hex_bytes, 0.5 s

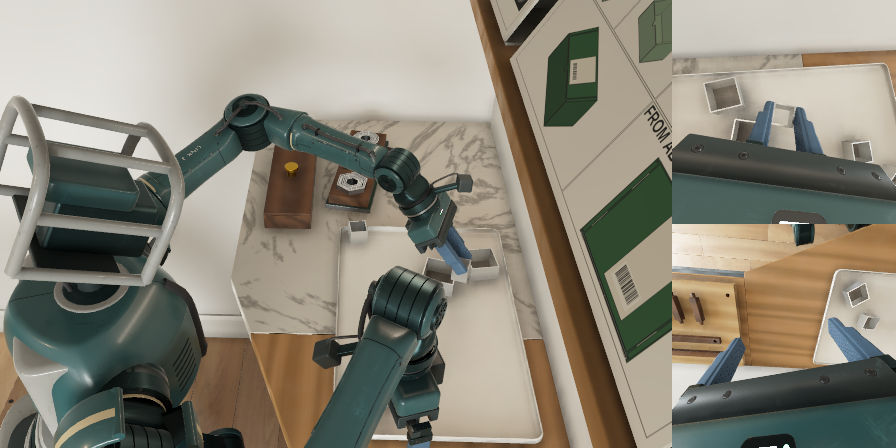R 75 740 501, 0 100 0, -27 0 96, 110. L 225 873 923, 58 79 -21, -34 -1 -94, 27. Base. Camera 986, 0 65 76, 100 0 0

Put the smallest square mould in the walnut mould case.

8008008008008008000006064B45FCA9A7FB498D40800800800
